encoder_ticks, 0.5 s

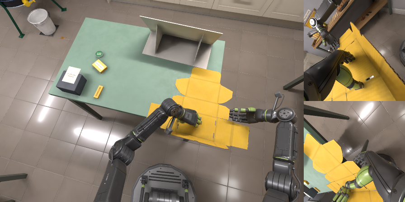R joints 48 39 -22 46 85 -89 77, 572 -321 41, 10 98 -18, 16 -20 -97, 75, tips 15 2 125, 21 92 125, 4 91 125, -12 92 122, -28 93 108. L joints 52 3 -50 69 69 -78 -56, 492 -81 16, 7 -3 -100, 18 98 -2, 82, tips 15 3 124, 21 -93 125, 4 -95 125, -13 -95 122, -28 -95 107. Torso joints 385. Base. Camera 289 55 909, 33 7 -94, 9 -99 -4
2589,2487,1797,2576,3016,1034,2928,75,15,2,125,21,92,125,4,91,125,-12,92,122,-28,93,108,2642,2085,1482,2828,2831,1164,1408,82,15,3,124,21,-93,125,4,-95,125,-13,-95,122,-28,-95,107,385,0,0,2048

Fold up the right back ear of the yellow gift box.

2589,2487,1783,2715,2983,1034,3069,74,15,2,125,21,92,126,4,91,125,-12,92,122,-27,94,108,2631,2082,1478,2805,2829,1177,1387,68,15,-2,125,21,-95,125,4,-95,125,-13,-95,122,-27,-95,107,384,0,0,2048
